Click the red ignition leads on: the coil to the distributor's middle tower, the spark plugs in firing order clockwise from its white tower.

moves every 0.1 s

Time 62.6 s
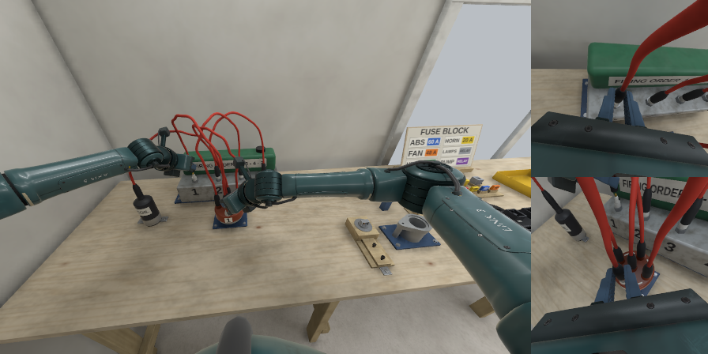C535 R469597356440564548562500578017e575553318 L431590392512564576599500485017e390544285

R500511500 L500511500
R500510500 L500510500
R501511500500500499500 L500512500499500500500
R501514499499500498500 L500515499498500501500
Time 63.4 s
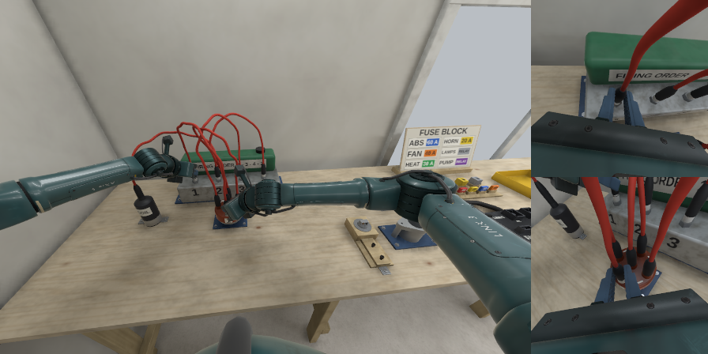C535 R468602358439563549562499578017e575558319 L431595393511564576599501485017e391547287

R503530497494500494500 L499531497493500500500
R504533497493501493500 L499535497492500500500
R504533497 L499535497491500501500
R504530497
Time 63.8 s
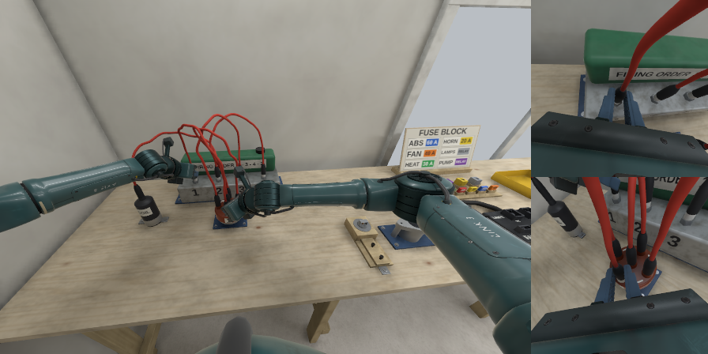C535 R468603358440564549562499578017e574559319 L430597394512564576599500485017e391548288

hold
hold
R503522497495500495500 L500523497494500501500
R503515498496500497500e499497501 L500515498495500501500
R502508498497500498500 L500508498497500501500
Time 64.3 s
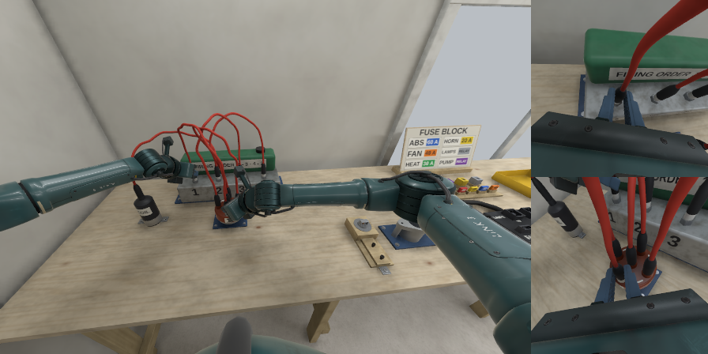C535 R468602357440564548562499578017e575558319 L431596393512565575599500485017e391548287

R502503499 L500502499498500501500
R502500499498500499500 L500499499499500500500
R501498499 L500497499500500500500
hold
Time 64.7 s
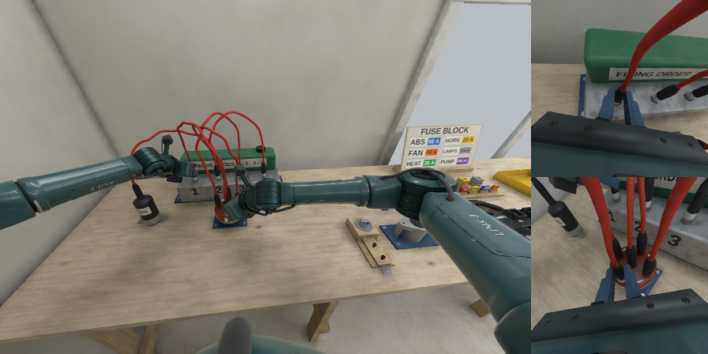C535 R469602356440565547562500578017e575557318 L431596392512565575599500485017e391547285

hold
R502498499500500500510 L500497499500500500510
R502499499500500500507 L500498499500500500507
R501500499 L500499499
